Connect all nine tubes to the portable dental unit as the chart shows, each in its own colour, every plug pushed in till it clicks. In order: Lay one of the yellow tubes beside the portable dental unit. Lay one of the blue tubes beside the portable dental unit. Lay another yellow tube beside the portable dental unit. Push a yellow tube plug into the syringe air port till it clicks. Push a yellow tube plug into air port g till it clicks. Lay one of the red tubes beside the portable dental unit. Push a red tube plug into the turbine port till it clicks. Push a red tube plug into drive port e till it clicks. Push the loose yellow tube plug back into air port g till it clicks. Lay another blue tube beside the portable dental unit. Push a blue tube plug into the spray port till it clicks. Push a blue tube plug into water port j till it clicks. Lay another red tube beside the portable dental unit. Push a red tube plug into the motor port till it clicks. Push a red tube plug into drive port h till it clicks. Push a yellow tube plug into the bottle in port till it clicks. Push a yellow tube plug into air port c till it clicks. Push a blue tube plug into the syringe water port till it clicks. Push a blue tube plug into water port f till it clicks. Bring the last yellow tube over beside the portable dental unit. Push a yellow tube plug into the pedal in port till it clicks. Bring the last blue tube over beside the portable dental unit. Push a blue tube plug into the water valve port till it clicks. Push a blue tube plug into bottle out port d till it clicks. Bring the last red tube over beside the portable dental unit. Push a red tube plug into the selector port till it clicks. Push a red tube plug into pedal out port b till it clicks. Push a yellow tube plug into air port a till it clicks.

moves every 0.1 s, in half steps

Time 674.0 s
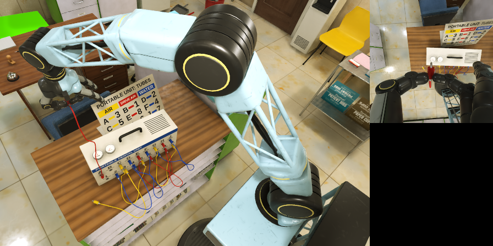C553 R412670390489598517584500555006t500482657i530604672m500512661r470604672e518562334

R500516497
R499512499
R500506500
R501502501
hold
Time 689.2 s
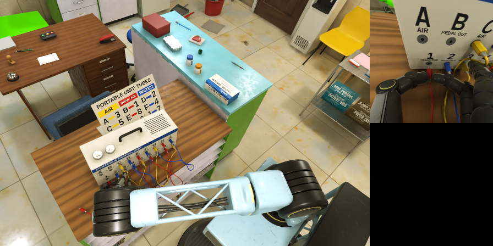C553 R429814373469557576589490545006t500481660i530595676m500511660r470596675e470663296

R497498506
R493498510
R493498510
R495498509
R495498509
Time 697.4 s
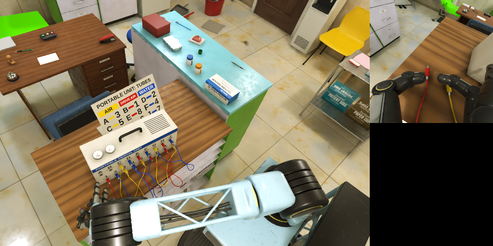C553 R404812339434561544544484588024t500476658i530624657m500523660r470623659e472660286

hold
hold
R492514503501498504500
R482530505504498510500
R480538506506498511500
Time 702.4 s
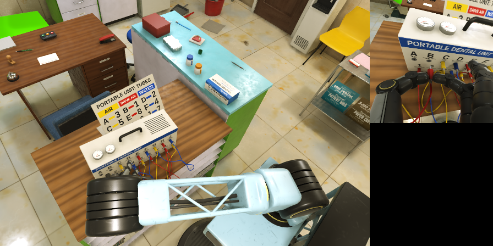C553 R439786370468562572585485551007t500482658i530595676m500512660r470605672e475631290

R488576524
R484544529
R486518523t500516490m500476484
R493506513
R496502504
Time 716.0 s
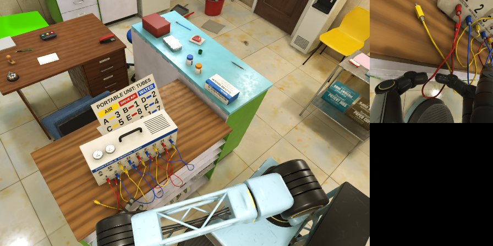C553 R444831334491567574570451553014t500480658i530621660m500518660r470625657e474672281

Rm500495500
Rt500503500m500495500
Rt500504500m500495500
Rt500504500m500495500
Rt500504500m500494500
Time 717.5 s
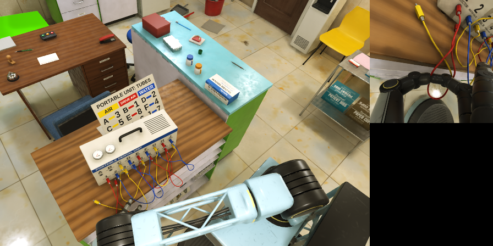C553 R444831334491567574570451553000t500489657i530610669m500505659r470613667e474672281

Ri500499501r500492505
Rr500492505
R501494499m500478485r500492505
R504486496
R507476493
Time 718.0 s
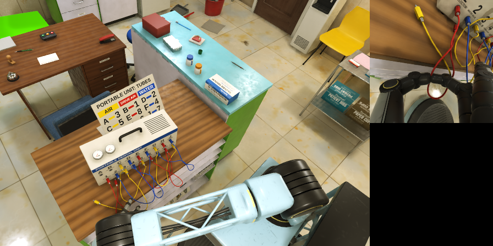C553 R445830333491567574570451553000t500489657i530608670m500506659r470601674e474671280

R510466490r500499500
R511456488499500501500
R513446490497500500500r500499500e501442487
R514438494494502500500r500497501
R513434498492504503500
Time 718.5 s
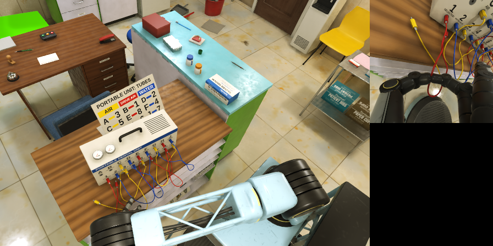C553 R448817331490569572570453554000t500489657i530608670m500506659r470598675e474656278

R513432507489504506500r500497501
R512428514486504506500r500498501e509404511
R512426520483504506500
R508424524480504506500i500499500
R503426528479506505500
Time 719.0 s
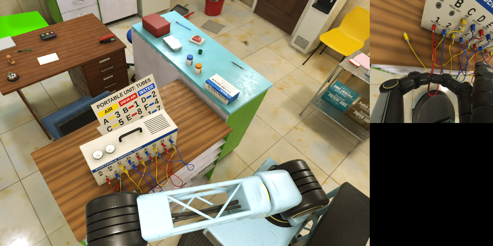C553 R451797334487578562574466558000t500489657i530608670m500506659r470595676e477630282

R502430530480506503500i500498501
R498432531482504502500i500495503
R494434533480504500500i500494503
R491436536480504500500e524422570
R489438537480504500500i500497502e525428574
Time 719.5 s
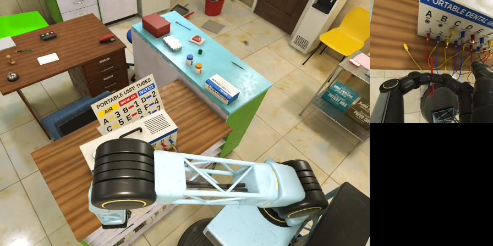C553 R450779342487587547577479560000t500489657i530601674m500506659r470595676e482606299

R487442534482504499500i500496502e527432584
R485446533482504499500e530440593
R489456528483502497500i500499500e530452590
R492464523487502499500i500499500e526464580
R493476516492502500500i500498500e518478559
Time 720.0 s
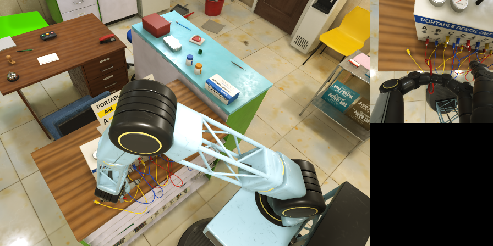C553 R446765350489594533579488561000t500489657i530598675m500506659r470595676e489592321

R495486509494502500500i500497501e512488539
R499494504e506494523
R500496503499500499500e503496511
R501498501499500499500e501498504
Re501500501
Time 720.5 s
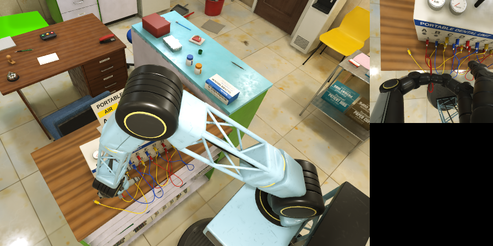C553 R446763351489595531579489560000t500489657i530595676m500506659r470595676e491590327

hold
hold
hold
hold
hold
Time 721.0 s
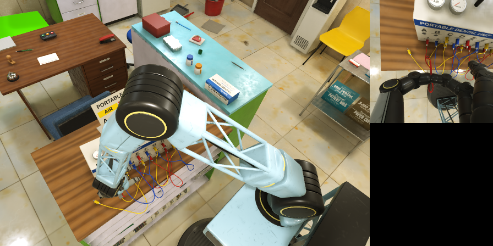C553 R446763351489595531579489560000t500489657i530595676m500506659r470595676e491590327

R496496501
R492492506
R486488506
R480484506
R473484502
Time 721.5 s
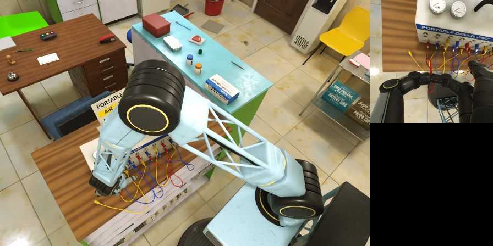C553 R443761352489595531579489560000t500489657i530595676m500506659r470595676e492589330

R467486499
R459488497
R453490494501500501500
R452496487
R450502480
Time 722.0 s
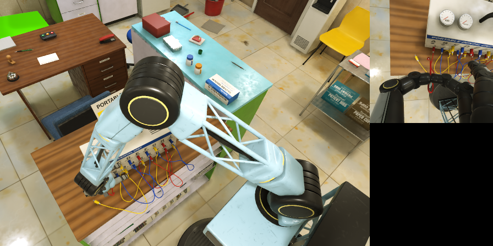C553 R431758351489594531579489560000t500489657i530595676m500506659r470595676e492591335

R450508477
R450512474501498501500
R453518471
R453518471501500504500e477532478
R456522474e476534476
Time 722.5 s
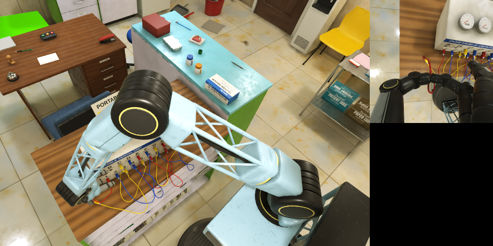C553 R418762344488594532579489560000t500489657i530595676m500506659r470595676e486600333

R457522475e477536481
R461524477
R464526477501500501500
R470528479
R476530479503498503500
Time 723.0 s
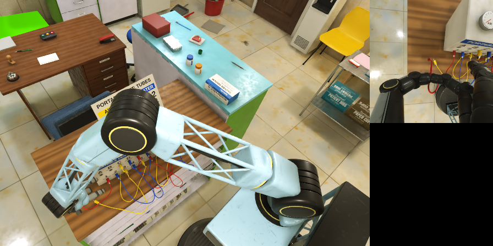C553 R407769337488594533579489560000t500489657i530595676m500506659r470595676e480610329

R481532479
R488534478
R497534475503500503500
R507538473
R514538469503498503500
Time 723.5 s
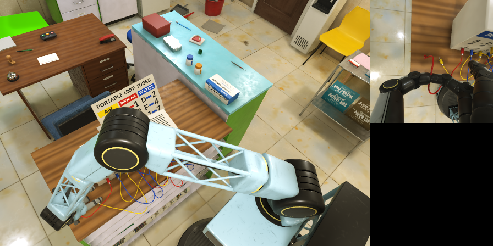C553 R405778330487593535579489560000t500489657i530595676m500506659r470595676e476619322

R518540470503498503500
R522542466504500501500e490526441
R525544463506500503500e492528437
R525546460506498503500e493530438
R526548464504500501500e495532442
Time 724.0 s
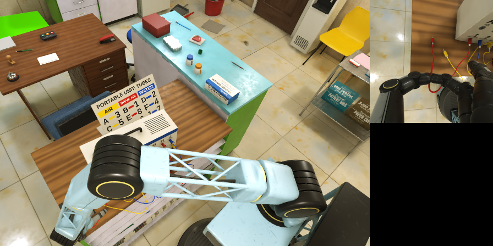C553 R410791321485591538579488560000t500489657i530595676m500506659r470595676e474626308

R528550466504500501500e495536445
R525550466e496538443
R526550464504498501500e499538443
R525550468506498503500
R525552471506500503500
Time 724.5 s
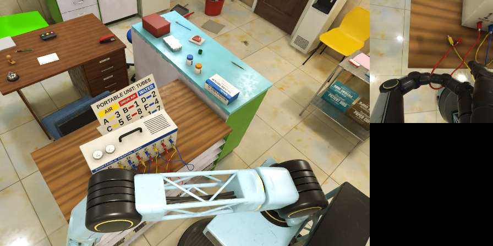C553 R417805311483589542579487560000t500489657i530595676m500506659r470595676e473637293

R521550473
R519546474503500503500
R517540480503498503500
R514532483
R512524487501500501500
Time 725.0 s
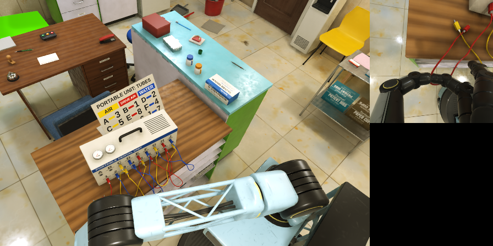C553 R422817305482588544579486560000t500489657i530595676m500506659r470595676e473648283

R508516491
R506510494
R503506497
hold
hold
